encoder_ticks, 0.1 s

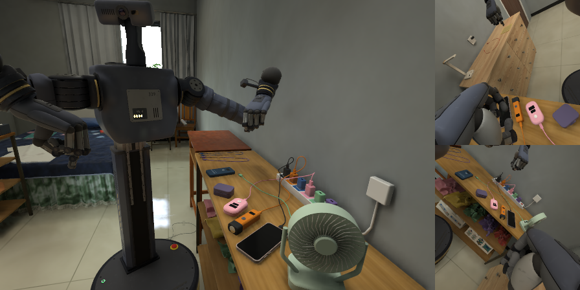R joints 85 82 -71 120 117 -72 -35, 401 -271 274, 0 0 -100, 29 96 0, 0, tips 21 44 80, 17 48 125, 7 44 74, -10 40 66, -21 35 61. L joints 35 59 -6 120 102 -98 -26, 400 269 274, -1 0 -100, -29 96 0, 6, tips 18 -32 106, 18 -62 108, 7 -44 74, -10 -41 66, -21 -39 59. Torso joints 680. Base. Camera 912 -298 442, -75 61 -28, 62 78 3
3011,2976,1243,3413,3382,1232,1645,0,21,44,80,17,48,125,7,44,74,-10,40,66,-21,35,61,2448,2722,1980,3412,3210,935,1750,6,18,-32,106,18,-62,108,7,-44,74,-10,-41,66,-21,-39,59,680,0,0,2048

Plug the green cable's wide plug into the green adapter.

3011,2975,1244,3414,3381,1233,1647,0,21,44,80,18,48,124,7,44,74,-10,40,66,-21,35,61,2441,2725,1985,3414,3211,937,1748,6,18,-32,107,18,-62,108,7,-44,74,-10,-41,67,-20,-39,59,680,0,0,2097
